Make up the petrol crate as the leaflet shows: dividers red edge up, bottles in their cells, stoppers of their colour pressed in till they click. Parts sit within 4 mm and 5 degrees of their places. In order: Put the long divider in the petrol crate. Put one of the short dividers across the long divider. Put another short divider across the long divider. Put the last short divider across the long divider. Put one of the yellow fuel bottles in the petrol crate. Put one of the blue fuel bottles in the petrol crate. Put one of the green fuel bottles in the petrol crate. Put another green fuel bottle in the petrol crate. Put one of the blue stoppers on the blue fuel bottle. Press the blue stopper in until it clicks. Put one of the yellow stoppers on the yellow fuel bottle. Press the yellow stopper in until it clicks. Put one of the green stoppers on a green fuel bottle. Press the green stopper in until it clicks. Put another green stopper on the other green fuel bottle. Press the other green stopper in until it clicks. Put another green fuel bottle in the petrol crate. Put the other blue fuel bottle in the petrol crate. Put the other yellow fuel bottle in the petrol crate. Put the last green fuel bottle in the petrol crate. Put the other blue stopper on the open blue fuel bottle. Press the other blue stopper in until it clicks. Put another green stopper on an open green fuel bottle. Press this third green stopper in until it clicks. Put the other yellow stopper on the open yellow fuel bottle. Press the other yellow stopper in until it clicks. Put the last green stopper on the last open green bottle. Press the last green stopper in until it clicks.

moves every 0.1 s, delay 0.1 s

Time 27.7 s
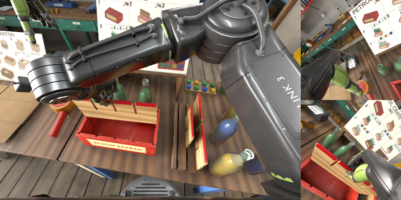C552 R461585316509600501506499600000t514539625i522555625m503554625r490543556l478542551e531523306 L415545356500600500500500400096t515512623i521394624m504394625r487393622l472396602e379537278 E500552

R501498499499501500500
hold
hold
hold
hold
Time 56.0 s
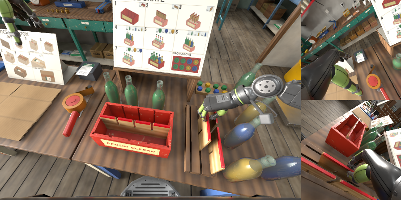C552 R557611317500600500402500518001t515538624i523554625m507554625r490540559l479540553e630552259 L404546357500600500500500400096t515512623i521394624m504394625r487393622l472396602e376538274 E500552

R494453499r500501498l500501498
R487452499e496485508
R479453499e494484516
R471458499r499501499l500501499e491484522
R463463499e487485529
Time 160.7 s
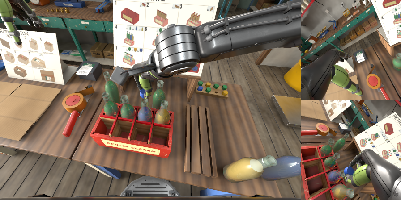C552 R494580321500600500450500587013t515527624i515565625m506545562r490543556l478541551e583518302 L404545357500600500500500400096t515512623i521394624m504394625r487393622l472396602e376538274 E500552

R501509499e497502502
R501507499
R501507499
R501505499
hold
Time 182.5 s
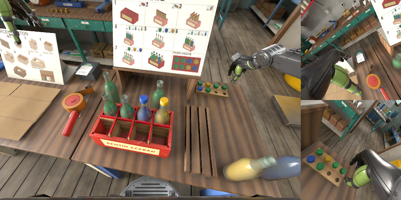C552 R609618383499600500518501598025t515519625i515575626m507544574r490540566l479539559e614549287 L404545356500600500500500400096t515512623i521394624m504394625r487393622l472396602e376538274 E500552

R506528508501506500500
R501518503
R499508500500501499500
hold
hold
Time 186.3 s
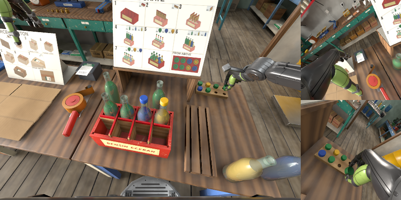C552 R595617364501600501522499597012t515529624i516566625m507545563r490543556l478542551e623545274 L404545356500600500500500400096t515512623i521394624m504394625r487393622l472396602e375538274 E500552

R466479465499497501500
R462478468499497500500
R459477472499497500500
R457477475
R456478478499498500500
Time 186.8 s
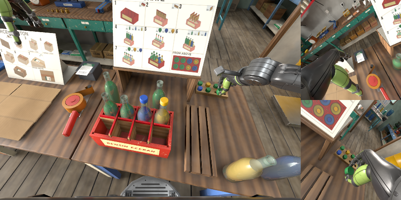C552 R575606348500600501518499598012t515529624i516566625m507545563r490543556l478542551e625541270 L404545357500600500500500400096t515512623i521394624m504394625r487393622l472396602e376538274 E500552

R455478480499497500500e489485517
R454477482499497500500e484482522
R454478484499497500500e480481525
R453478485499497501500e477481526
R453477486500497501500e474480526
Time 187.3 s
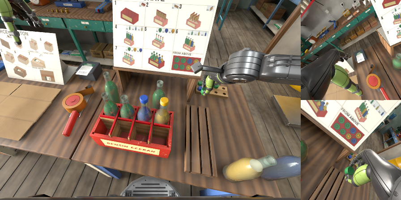C552 R550594339500600500513500599012t515529624i516566625m507545563r490543556l478542551e616532281 L404545357500600500500500400096t515512623i521394624m504394625r487393622l472396602e376538274 E500552

R453478488500498500500e469480528
R453478489500498500500e465479527
R453478490500497500500e463479524
R453478490e461480522
R452479490499498501500e458481520
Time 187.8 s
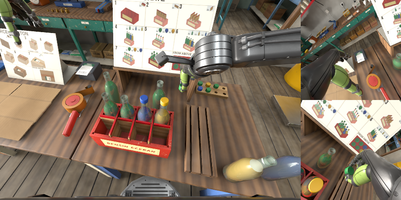C552 R523582333501600500509500600012t515529624i516566625m507545563r490543556l478542551e597520295 L404545356500600500500500400096t515512623i521394624m504394625r487393622l472396602e376538274 E500552

R452479491499497501500e457482516
R453480491500497500500
R453482490500498500500
R452482490500498501500
R451484490500497501500
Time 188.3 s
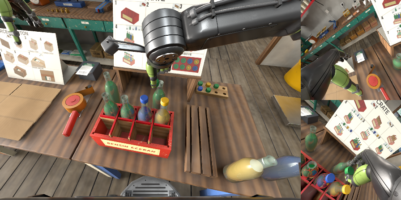C552 R497572328501600499504501600012t515529624i516566625m507545563r490543556l478542551e573512302 L404545356500600500500500400096t515512623i521394624m504394625r487393622l472396602e376538274 E500552

R452490491501497500500e453491504
R456497491501498500500e454495502
R465504492e464501502
R480512495500499501500
R492512498
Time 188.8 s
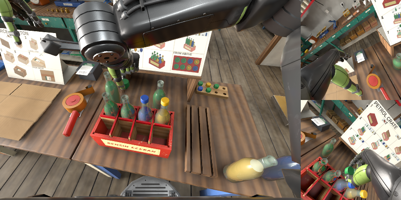C552 R476573325501600500501500600012t515529624i516566625m507545563r490543556l478542551e553511304 L404545356500600500500500400096t515512623i521394624m504394625r487393622l472396602e377538274 E500552

R499506499
hold
hold
hold
hold
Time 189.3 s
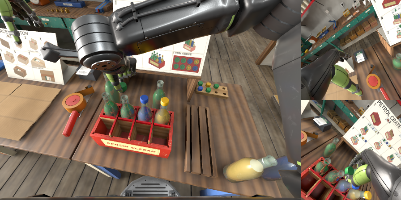C552 R475574325500600500501500600012t515529624i516566625m507545563r490543556l478542551e551512305 L404545356500600500500500400096t515512623i521394624m504394625r487393622l472396602e376538274 E500552

hold
R502499498
R503499498
hold
hold
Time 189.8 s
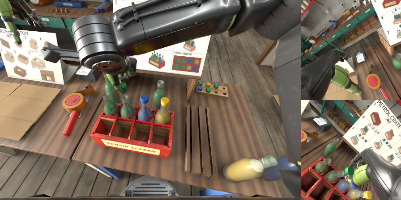C552 R475574324500600500500500600012t515529624i516566625m507545563r490543556l478542551e552512305 L404545356500600500500500400096t515512623i521394624m504394625r487393622l472396602e376538274 E500552

hold
R500509499
R500519500
R500519500
R501513499
R501511498500500500500
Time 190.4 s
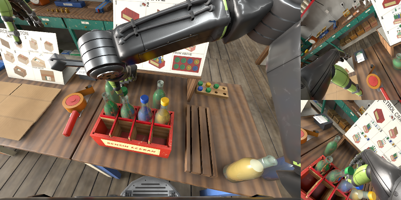C552 R475581325500600500500500600012t515529624i516566625m507545563r490543556l478542551e550515306 L404545356500600500500500400096t515512623i521394624m504394625r487393622l472396602e377538274 E500552

R501510498
R501505499
R501501499
hold
hold
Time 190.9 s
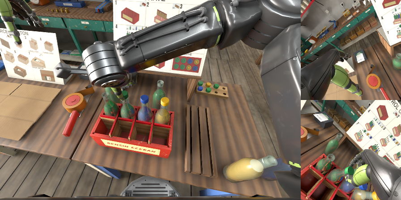C552 R475585325500600500500500600012t515529624i516566625m507545563r490543556l478542551e550517307 L404545356500600500500500400096t515512623i521394624m504394625r487393622l472396602e377538274 E500552

R501501499t501509498i500491498
R501503499t500503499i500497499
Rt500499500i500501500
R502499499t500497500i501503500
R502494499t500496500i501504500e499495498
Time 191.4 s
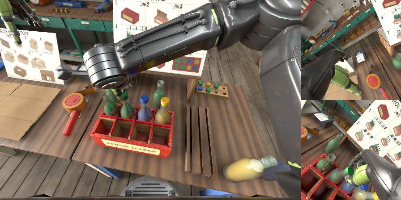C552 R475586325500600500500500600015t515527624i516568625m507545563r490543556l478542551e550517307 L404545356500600500500500400096t515512623i521394624m504394625r487393622l472396602e377538274 E500552

R502489499t500502500i499500500m499499511r500497510l501498509
R502488499t500508499i500494499m499499510r500497509l501498508
R503489499t501512498i501489498m500500504r500499504l500499504
R502492499t500503501i500497501m500500503r500500503l500500502
Rt500500501i499500501
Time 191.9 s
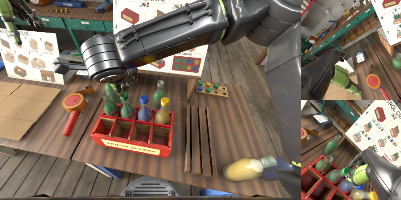C552 R475581325500600500500500600003t516535623i516562624m506544571r490540564l478540558e551515306 L404545356500600500500500400096t515512623i521394624m504394625r487393622l472396602e376538274 E500552

Rt499499501i499500501
Rt500503500i500496500
R501500499t500504500
R501501499t500504500i500496500
Rt499504500i500496500
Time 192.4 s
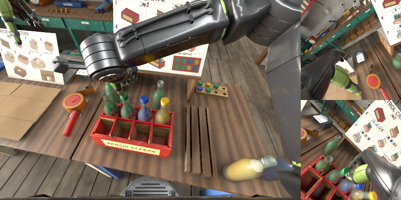C552 R475582325500600500500500600001t515536624i516561625m506543574r490540566l479539559e551515306 L404545356500600500500500400096t515512623i521394624m504394625r487393622l472396602e376538274 E500552

R502501499t499504500i500496500
R502503499t500504500i501495500
R501506499t500504500i500495500
R501507498t500504500i500495500
R501511498t501502500
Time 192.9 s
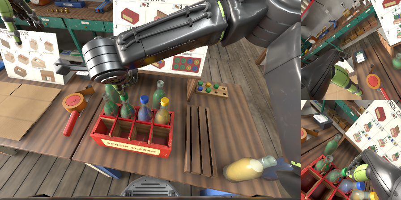C552 R475583325500600501501499600000t515541625i516555626m506543574r490540566l479539559e550516307 L404545356500600500500500400096t515512623i521394624m504394625r487393622l472396602e376538274 E500552

R501513498t501507498i501493498m500500499r500500499
R502515499t501513496i502487495m500500497r500500497l500500497
Rt502515495i503485494l501500497
R502513499m500500497r500500497
R502505500m500500497r500500497l501501498
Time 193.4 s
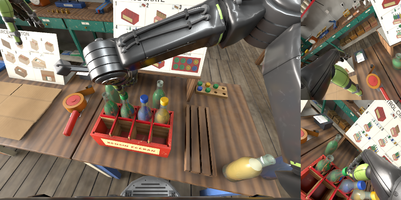C552 R475583326499600501501499600000t514543624i517553626m506543571r490540563l479539557e550516308 L404545357500600500500500400096t515512623i521394624m504394625r487393622l472396602e376538276 E500552

R502497500m500500497l500500498
R501495500m500500497r500500497l500500498
Rm500500497r500500497l500500498
Rm500500497l500501498
Rt502513495m500500497r500501497l500501498
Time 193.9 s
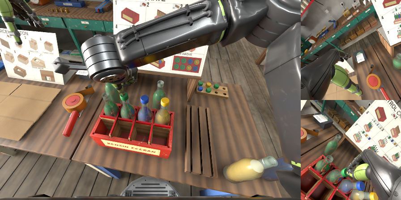C552 R475582325500600500500500600000t514543624i518552626m506543566r490540559l479540553e551516306 L404545356500600500500500400096t515512623i521394624m504394625r487393622l472396602e377538274 E500552

Rl500501498
Rm500501498
Rr500501499l500501499
R502500500t502510497i501490497m500501498r500501499l500501499
Rt501503499i500497499m500501499r499502499
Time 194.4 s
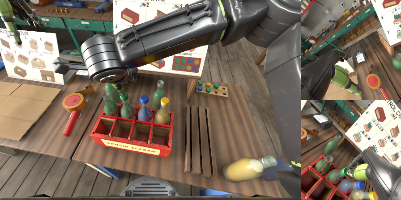C552 R475582325500600500500500600000t514543624i518553626m506544563r490541556l478542551e551516307 L404545356500600500500500400096t515512623i521394624m504394625r487393622l472396602e376538274 E500552

Rt501503498m500500502r499501501l501499501
Rm500499504r500500503l501499503
Rm500499504l501499503
R502493500t500501499i500499499m500500503
R505482500t500491501i499509501m500500504r500500502l501499503e504490495
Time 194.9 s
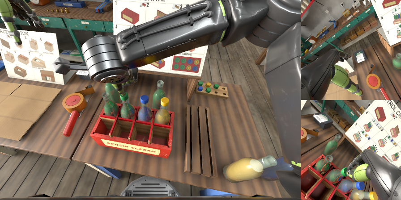C552 R475581325500600500500500600000t514542624i517553626m506544567r490542559l479541554e551515307 L404545356500600500500500400096t515512623i521394624m504394625r487393622l472396602e376538274 E500552

R515477502t500479501i498519501m500500506l500499504
R530481504t500477500i498521500m500500503r500497504
R543489507500501500500m500500502r500498504l500500503
R551496509m500500502l500500502
R554503510500501500500t501498500r500500502e549505491
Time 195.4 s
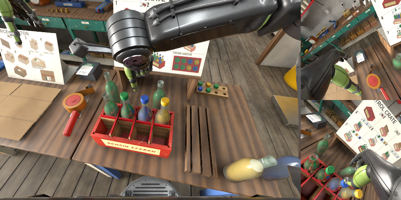C552 R493574329500600500501500600026t514518624i515575626m506544572r490540564l479540558e570512304 L404545356500600500500500400096t515512623i521394624m504394625r487393622l472396602e376538274 E500552

R554508510500502500500m500500502r500500502e549508489
R554509510l500499501e548512487
R553511510500501499500i500499500r500501501e548516485
R553513510500501500500t500501500e545517481
R553514510500502500500
